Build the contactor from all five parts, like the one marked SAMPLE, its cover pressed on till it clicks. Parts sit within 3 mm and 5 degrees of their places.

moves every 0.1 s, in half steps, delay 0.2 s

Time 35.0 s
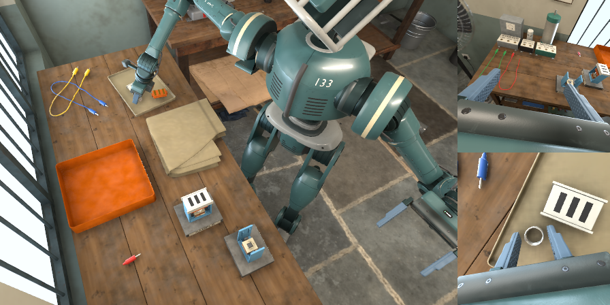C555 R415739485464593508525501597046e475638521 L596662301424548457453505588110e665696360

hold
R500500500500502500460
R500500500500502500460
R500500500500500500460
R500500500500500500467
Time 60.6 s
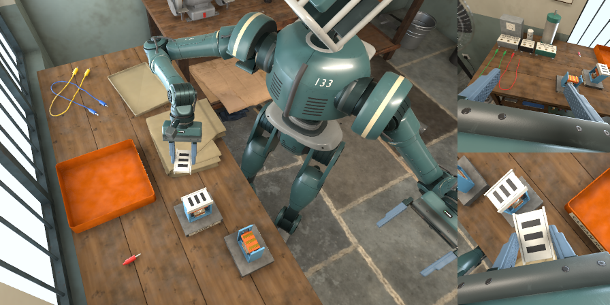C555 R478701379500591458400500500051e448668473 L596662301424548457453505588110e665696360

R597498402500478500500
R597498402500478500500
R593500401498478499500
R592500398498476499500
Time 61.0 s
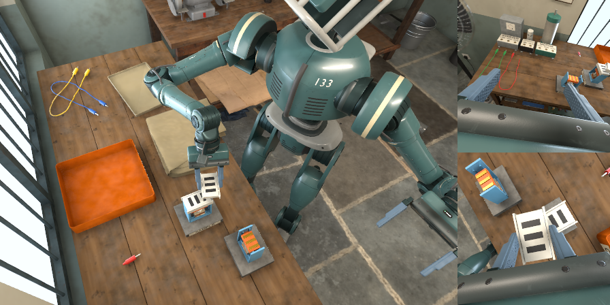C555 R498701358507591459401500484051e452675442 L596662301424548457453505588110e665696360

R588504398498476499500
R585512400498476499500
R571528414498478499500
R547544443498482499500
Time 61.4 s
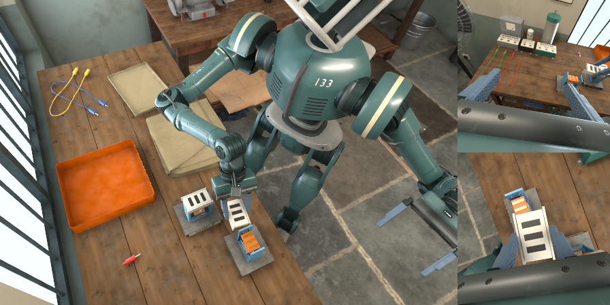C555 R518702336513591460406500467051e464675417 L596662301424548457453505588110e665696360

R524544471498488499500
R508524490
hold
R497500501
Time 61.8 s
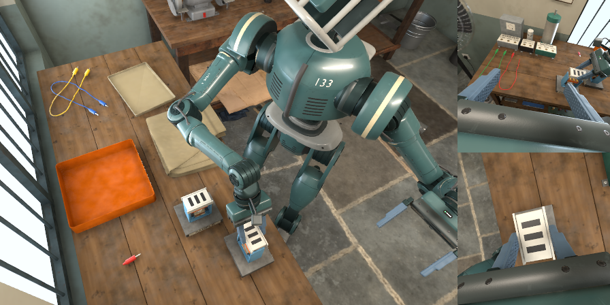C555 R527710325518591461410499457051e475676407 L596662301424548457453505588110e665696360

hold
hold
R500508500501500496500
R498518499504500495500
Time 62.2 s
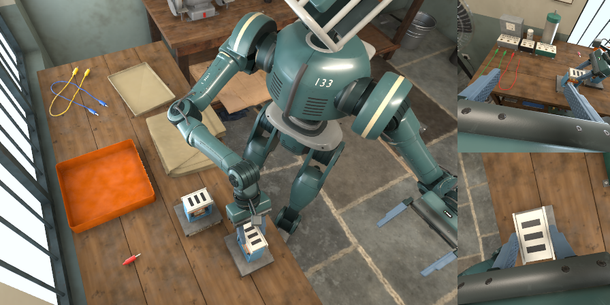C555 R527710325518590461410499457051e475677407 L596662301424548457453505588110e664696360

R498520499504502495500
R500516500
R502510501
R500504500
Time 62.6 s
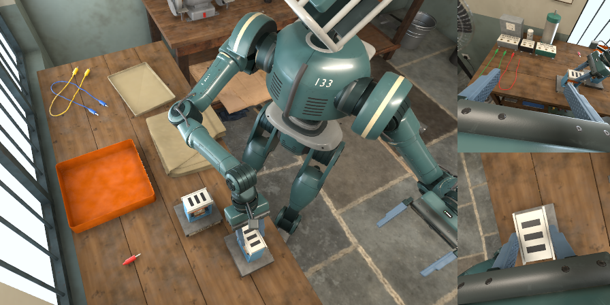C555 R526713325520591463410503457051e475678407 L596662301424548457453505588110e664696360

hold
hold
R500512500
R500522500
R499532502
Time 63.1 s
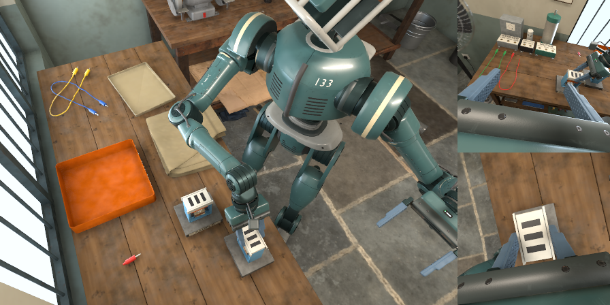C555 R527714325520590463410502457051e475678408 L596662302424548457453505588110e664696360

R499540502
hold
R499538502
hold
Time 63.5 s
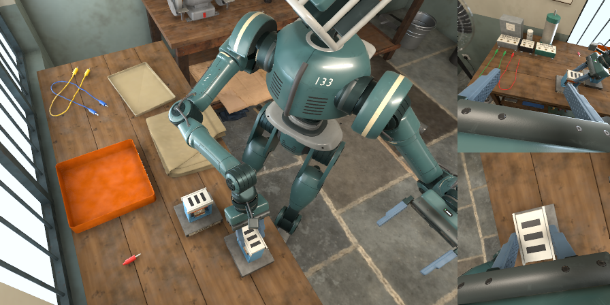C555 R527715325520589460410502457052e475679408 L597662302424548457453505588110e664696360

hold
R499510502
R500494500
R500490500
hold
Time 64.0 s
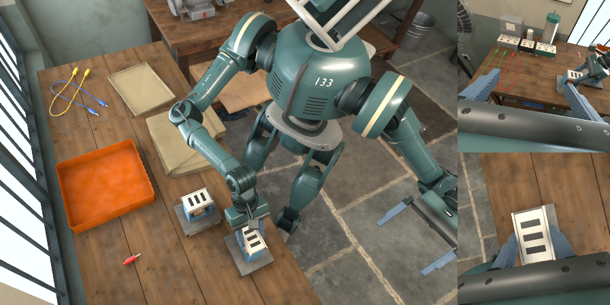C555 R527715325520590461410502457051e475680408 L597662302424548457453505588110e664696360

hold
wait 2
R500494500
R500498500501500498515
hold
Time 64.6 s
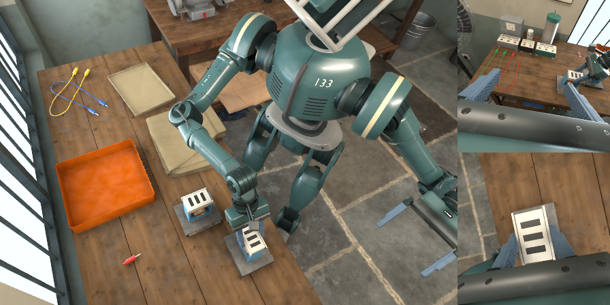C555 R527715325520591463410502457051e475679408 L596662301424548457453505588110e665696360

hold
hold
R499500502501500498514
R499480502
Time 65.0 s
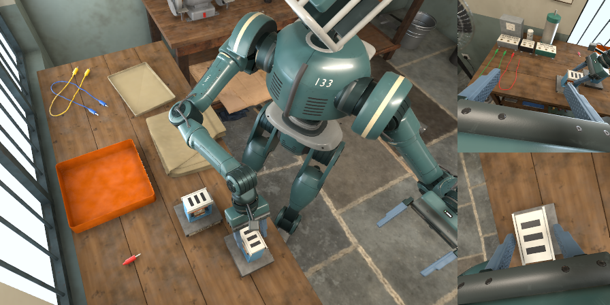C555 R527715325520591463410502457066e475679408 L596662301424548457453505588110e664696360

R499456502
R500428511
R501408526
R499408547
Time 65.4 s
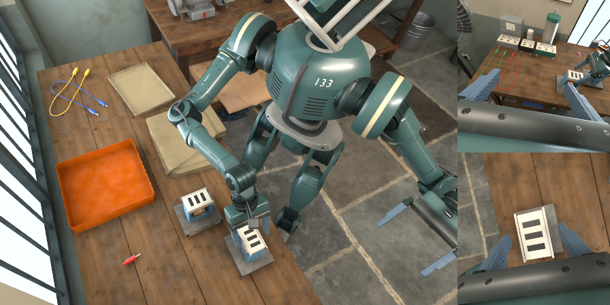C555 R526711325521590463410503457080e475677407 L596662301424548457453505588110e664696360

R501418560
R500440558
R498458544
R500480523
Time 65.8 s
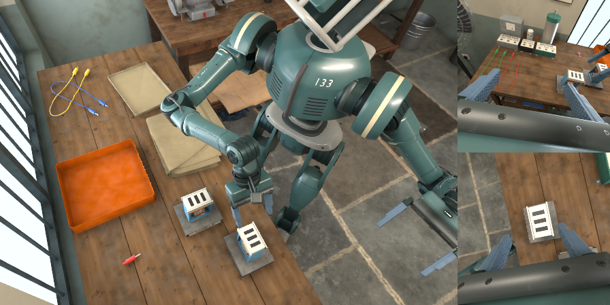C555 R526692334521590462410503457080e470669408 L596662301424548457453505588110e664696360

hold
hold
hold
hold
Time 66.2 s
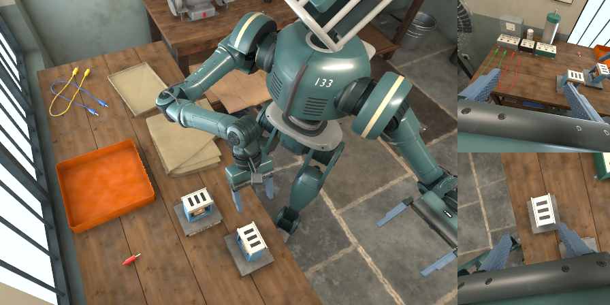C555 R526686340521590463410503457080e467667410 L596662301424548457453505588110e664696360

hold
hold
hold
hold
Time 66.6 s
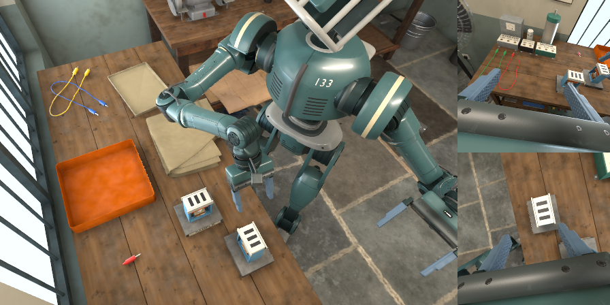C555 R526686340521591463410503457080e467667410 L596662301424548457453505588110e664696360

hold
hold
hold
hold
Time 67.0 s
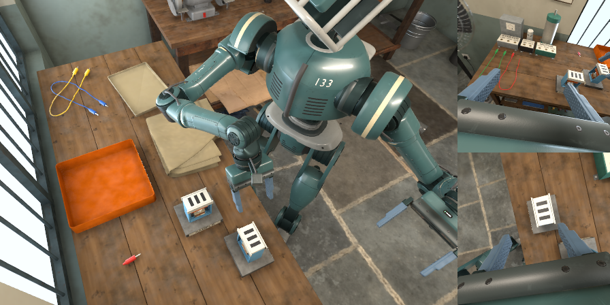C555 R526687340521591463410503457080e467667410 L596662301424548457453505588110e664696360

done
